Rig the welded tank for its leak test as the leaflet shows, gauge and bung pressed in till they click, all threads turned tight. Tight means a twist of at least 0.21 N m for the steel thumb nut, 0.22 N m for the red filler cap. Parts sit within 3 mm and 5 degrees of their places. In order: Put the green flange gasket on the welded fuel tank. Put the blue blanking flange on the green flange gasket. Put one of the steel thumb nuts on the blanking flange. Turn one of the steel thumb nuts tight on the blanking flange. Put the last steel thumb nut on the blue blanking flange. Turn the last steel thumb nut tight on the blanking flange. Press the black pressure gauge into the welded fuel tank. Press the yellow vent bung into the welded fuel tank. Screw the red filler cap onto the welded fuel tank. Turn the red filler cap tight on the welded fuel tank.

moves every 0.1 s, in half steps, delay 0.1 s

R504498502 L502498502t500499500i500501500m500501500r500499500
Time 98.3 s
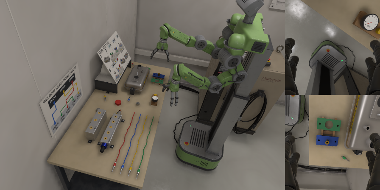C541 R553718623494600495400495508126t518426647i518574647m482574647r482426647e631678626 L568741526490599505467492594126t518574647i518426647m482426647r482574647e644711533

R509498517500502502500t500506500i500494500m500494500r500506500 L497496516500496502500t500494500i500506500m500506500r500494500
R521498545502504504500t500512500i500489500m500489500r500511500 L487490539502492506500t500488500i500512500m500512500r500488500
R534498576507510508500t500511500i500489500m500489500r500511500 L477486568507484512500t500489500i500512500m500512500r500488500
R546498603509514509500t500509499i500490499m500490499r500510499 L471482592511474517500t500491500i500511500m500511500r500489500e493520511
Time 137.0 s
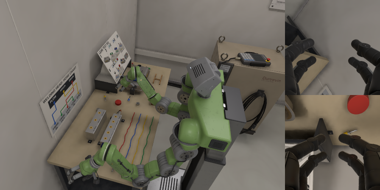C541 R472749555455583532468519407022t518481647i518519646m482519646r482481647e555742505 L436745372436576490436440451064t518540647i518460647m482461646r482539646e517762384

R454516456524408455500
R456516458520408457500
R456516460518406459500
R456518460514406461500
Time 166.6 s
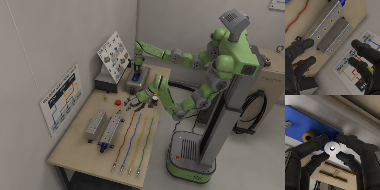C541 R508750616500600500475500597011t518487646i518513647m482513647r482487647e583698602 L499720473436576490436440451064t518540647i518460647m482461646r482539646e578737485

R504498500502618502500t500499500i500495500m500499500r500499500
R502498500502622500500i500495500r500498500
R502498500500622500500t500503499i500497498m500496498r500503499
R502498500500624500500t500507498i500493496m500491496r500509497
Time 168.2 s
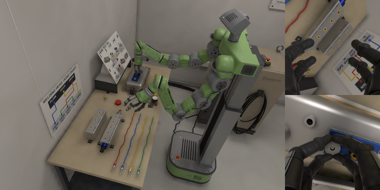C541 R508751616501600500498500400000t519492645i518506646m482507646r482494646e580712602 L499720473436576490436440451064t518540647i518460647m482461646r482539646e578737485

R502496502502624500500
R502496502500624500500
R504496502500624502500
R504496502500622502500
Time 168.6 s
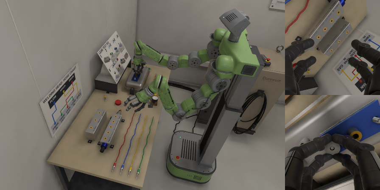C541 R508751616501600500415500447000t519492645i518506646m482507646r482494646e579714602 L499720473436576490436440451064t518540647i518460647m482461646r482539646e578737485

R504496502500622500500
R504496502500622500500
R504496502500622500500
R504496502500624500500
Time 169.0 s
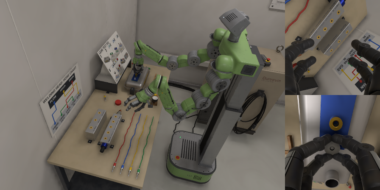C541 R508751616500600500402500520000t519492645i518506646m482506646r482493646e579715603 L499720473436576490436440451064t518540647i518460647m482461646r482539646e578737485

R504496500500624500500
R504496500500614502500
R504496500500574502500
hold
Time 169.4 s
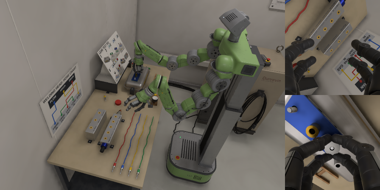C541 R508751616500600500452500588000t519492646i518506646m482506646r482493646e579716603 L499720473436576490436440451064t518540647i518460647m482461646r482539646e578737485

hold
R502496500500500500500i500491495m500490495r500510495
Ri500489495m500488495r500511495
hold
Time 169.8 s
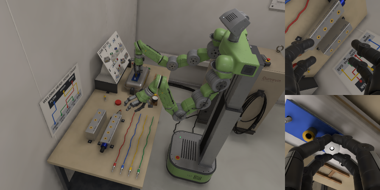C541 R508751616500600500464500593000t519492646i518506645m482506646r482493646e579716603 L499720473436576490436440451064t518540647i518460647m482461646r482539646e578737485

R504498500500500500500
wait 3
R504498500500500500500
hold
hold
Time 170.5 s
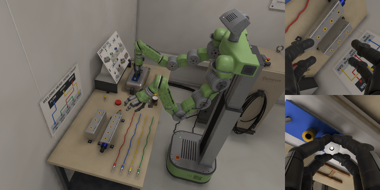C541 R508751616500600500465500594000t519492646i518506646m482506646r482493646e579715603 L499720473436576490436440451064t518540647i518460647m482461646r482539646e578737485

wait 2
R504498500500494500500t500506498i500492496m500491496r500510496
R504496500500490502500t500500499i500499498m500499498r500502498
R504496500500490502500t500495500i500507500m500507500r500494500
R502494500500482500500t499493501i500509501m500509501r500493501
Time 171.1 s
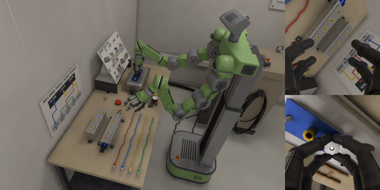C541 R508751616500600500461500592000t519491645i518507645m482507645r482492646e579716603 L499720473436576490436440451064t518540647i518460647m482461646r482539646e578737485

R502490500500444500500t499493502i500509502m500509502r500492501
R504488498498402500500r500494501
R506492498500380500500t500499500i500502500m500502500r500496500
R506494500500376500500r500499500
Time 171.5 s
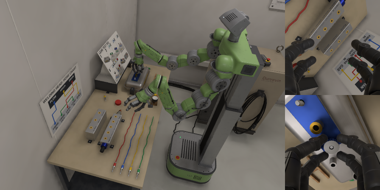C541 R507749616500600500416500555016t518484647i518516647m482516647r482483647e578714603 L499720473436576490436440451064t518540647i518460647m482461646r482539646e578737485

R506498500500376500500i500499500m500499500r500501500
R504498502500376500500r500502500
R504500500500376500500
R504498500500376500500
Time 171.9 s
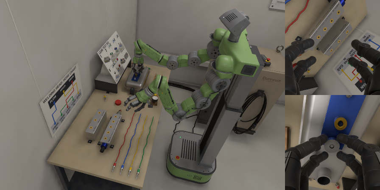C541 R507749616500600500402500480015t518485647i518515647m482515647r482484647e579714603 L499720473436576490436440451064t518540647i518460647m482461646r482539646e578737485

R504496500500374500500
R504496500500374500500
R504498500500376500500
R504500500500376500500
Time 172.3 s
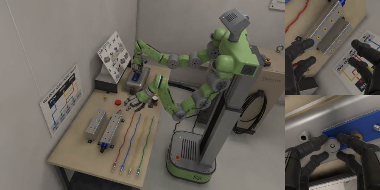C541 R507749616500600500455500411015t518485647i518515647m482515647r482485647e579712603 L499720473436576490436440451064t518540647i518460647m482461646r482539646e578737485

R504498500500376500500
R504498500500376500500
R504498500500376500500
R504498500500376502500
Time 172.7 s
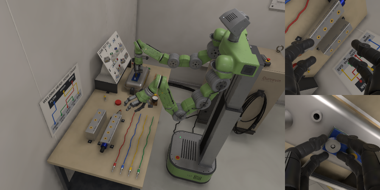C541 R508749616501600500541500409015t518485647i518515647m482515647r482485647e580709602 L499720473436576490436440451064t518540647i518460647m482461646r482539646e578737485

R504498500500376502500
R504498500500376500500
R504498500500376500500e512430497 Le496500500
R502498500500376500500
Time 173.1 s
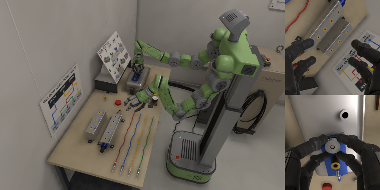C541 R508749616501600500597499475015t518485647i518515647m482515647r482485647e581706602 L499720473436576490436440451064t518540647i518460647m482461646r482539646e578737485

R504498500500376502500
R504500500500376502500e500498500
R504500502500376502500e498508502
R504504502500376500500
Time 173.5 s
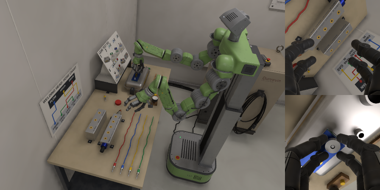C541 R508749616500600500573500568015t518485647i518515647m482515647r482485647e583697602 L499720473436576490436440451064t518540647i518460647m482461646r482539646e578738485

R504506500500374500500e496500502
R502504500500384500500e496504502
R504504500500426500500
R502498500500470500500
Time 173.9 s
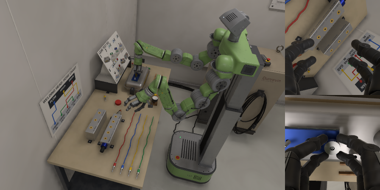C541 R508751616500600500509500600015t518485647i518515647m482515647r482485647e583697602 L499720473436576490436440451064t518540647i518460647m482461646r482539646e578738485

hold
hold
R504500502500504500500t500503500i500497500m500497500r500503500
R504500502500516500500t500505500i500494500m500494500r500506500
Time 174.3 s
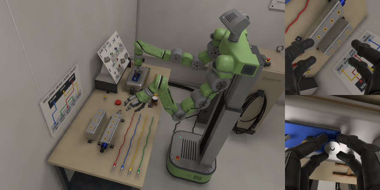C541 R508750616500600500503500600014t518485647i518515647m482515647r482485647e583697602 L499720473436576490436440451064t518540647i518460647m482461646r482539646e578738485

R504498500500556500500
R504498500500598502500t501500500i500494500m500494500r500506500
R504498500500618502500t500499500i500494500m500499500r500501500
R502498500500624500500t500502500i500497499m500497499r500502499
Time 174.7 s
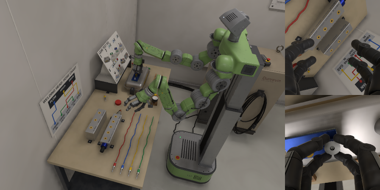C541 R508750616499600500550500587005t519488647i518509647m482510647r482491647e583699602 L499720473436576490436440451064t518540647i518460647m482461646r482539646e578738485

R502500500500624500500t500507498i500493496m500492496r500507496
R502500500500626500500t500510496i500489494m500487494r500512494
R502498500500626500500t500509496i500487494m500486494r500514494
R502496502500626500500
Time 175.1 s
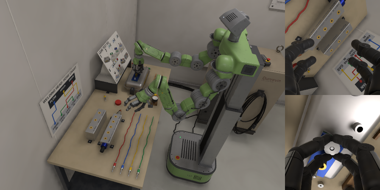C541 R508751616500600500599500516000t519492646i518506646m482507646r482493646e583704602 L499720473436576490436440451064t518540647i518460647m482461646r482539646e578738485

R502496502500624500500i500488494r500512495
R502496502500624500500
R502498502500624500500m500487494
R502498502500626500500
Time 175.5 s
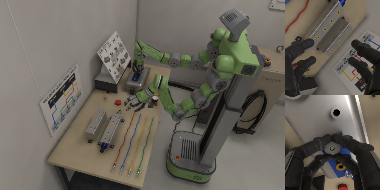C541 R508751616500600500574500433000t519492646i518506646m482507646r482493646e581708602 L499720473436576490436440451064t518540647i518460647m482461646r482539646e578738485

R502496502500626500500
R502498502500626500500
R502498502500624500500
R504498502500624500500
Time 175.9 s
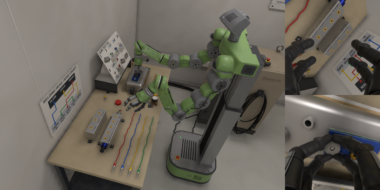C541 R508751616500600500493500400000t519493645i518506646m482507646r482493646e580711602 L499720473436576490436440451064t518540647i518460647m482461646r482539646e578738485

R504498502500626500500
R504496502500626500500
R504496502500626500500
R504498502500626500500
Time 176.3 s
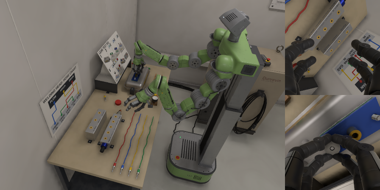C541 R508751616500600500412500453000t519493645i518506646m482507646r482493646e580714602 L498720473436576490436440451064t518540647i518460647m482461646r482539646e578738485

R504498502500624500500
R504496502500624500500
R504496502500624500500
R504498502500626500500
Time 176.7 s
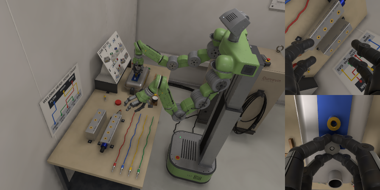C541 R508751616500600500404500528000t519492645i518506646m482507646r482493646e579715602 L499720473436576490436440451064t518540647i518460647m482461646r482539646e578738485

R504496500500626500500
R504496500500618502500i500490495r500513494
R504496500500574502500
R504496500500528500500
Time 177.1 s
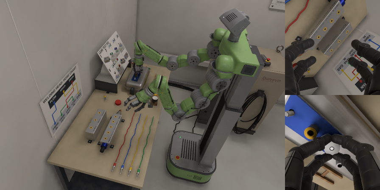C541 R508751616500600500458500591000t519492645i518505645m482506646r482493646e579715603 L499720473436576490436440451064t518540647i518460647m482461646r482539646e578738485

Rt499505498i501492496m501490495r501511495
Rt499504499i501494498m501492496r501509496
Rt499503499i500495498m500493497r500507497
R504498500500496502500t500501499i500498499m500497499r500503499
R504498500500494502500t500500499i500500499m500500499r500499500
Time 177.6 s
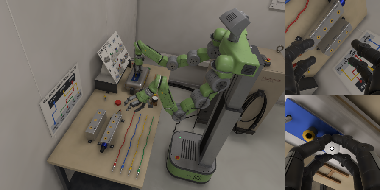C541 R508751616500600500462500593000t519492646i518506646m482507646r482493646e579715603 L499720473436576490436440451064t518540647i518460647m482461646r482539646e578738485

R504496500500492500500t500499500i500501500m500501500
R504494500500486500500t500498500i500502500m500502500r500499500
R504488500500454500500t500497500i500502500m500503500r500498500
R504486500500418500500t500495500i500506500m500507500r500495500
